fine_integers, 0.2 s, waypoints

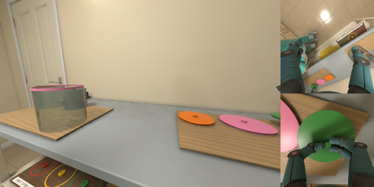R 103 -778 918, -4 -4 -100, -62 -78 6, 8, tips 0 -14 129, 12 12 131, -12 11 131. L 387 268 1271, 1 0 -100, 100 -8 1, 126, tips 0 75 145, 12 -74 147, -12 -74 147. Base. Head -35 10. Camera 184 -54 1085, 81 -56 -18, -57 -82 0
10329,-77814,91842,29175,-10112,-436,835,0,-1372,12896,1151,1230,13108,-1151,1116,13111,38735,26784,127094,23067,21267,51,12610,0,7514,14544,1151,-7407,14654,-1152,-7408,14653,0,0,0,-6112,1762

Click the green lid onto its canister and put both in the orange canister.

14077,-73790,94519,29252,-10138,-437,0,0,178,11896,1152,-220,12208,-1151,-334,12211,38760,26811,127083,23065,21266,41,12610,0,7514,14544,1151,-7407,14654,-1152,-7407,14654,14,10,1,-6106,1762
